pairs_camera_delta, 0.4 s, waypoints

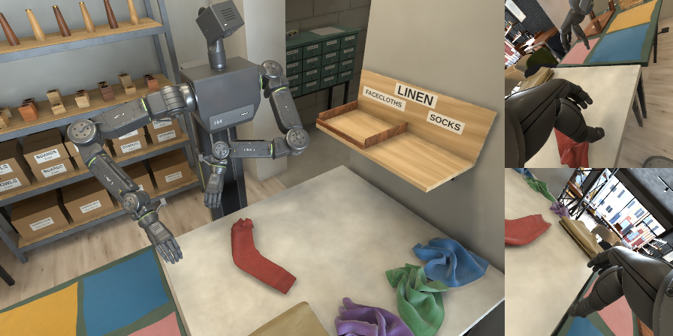R -257 272 977, 25 88 41, 65 16 -74, 71, tips 12 -3 105, 18 81 105, 3 81 105, -10 81 103, -23 79 90. L -162 126 1177, -8 78 62, 17 -60 78, 44, tips 12 -11 104, 18 -67 105, 4 -68 105, -11 -68 102, -23 -70 91. Base. Camera 907, -8 -81 -58

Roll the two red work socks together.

R: position x=+0 y=+0 z=+0 grip=+1 thumb thumb_x=+0 thumb_y=+0 thumb_z=+0 index index_x=+0 index_y=+0 index_z=+0 middle middle_x=+0 middle_y=+0 middle_z=+0 ring ring_x=+0 ring_y=+0 ring_z=+0 little little_x=+0 little_y=+1 little_z=-1 | L: position x=+48 y=-51 z=-92 rotation rx=-10.5 ry=-9.7 rz=+10.8 grip=+1 thumb thumb_x=+0 thumb_y=+0 thumb_z=+0 index index_x=+0 index_y=+0 index_z=+0 middle middle_x=+0 middle_y=+0 middle_z=+0 ring ring_x=+0 ring_y=+0 ring_z=+0 little little_x=+0 little_y=+0 little_z=+0 | base forward=+0 left=+0 turn_left=+0.0
